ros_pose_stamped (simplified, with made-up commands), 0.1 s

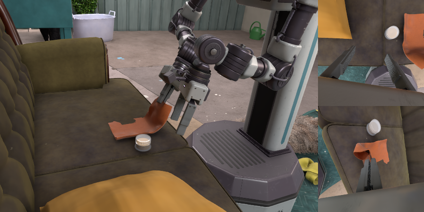R 422 -15 502, 61 30 -73, 77 0 64, 3. L 452 189 543, 30 -1 -96, -28 -96 -8, 83. Camera 781 780 926, -37 -82 -44, -92 38 7
right_pose: {position: {x: 0.4225, y: -0.0154, z: 0.5015}, orientation: {x: 0.619, y: 0.696, z: 0.339, w: 0.137}}
right_gripper: {position: 0.0026}
left_pose: {position: {x: 0.4525, y: 0.1893, z: 0.5429}, orientation: {x: -0.978, y: 0.147, z: -0.148, w: 0.017}}
left_gripper: {position: 0.0833}

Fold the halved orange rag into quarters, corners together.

right_pose: {position: {x: 0.4415, y: -0.0153, z: 0.5070}, orientation: {x: 0.637, y: 0.702, z: 0.303, w: 0.099}}
right_gripper: {position: 0.0000}
left_pose: {position: {x: 0.4523, y: 0.1895, z: 0.5430}, orientation: {x: -0.978, y: 0.147, z: -0.149, w: 0.017}}
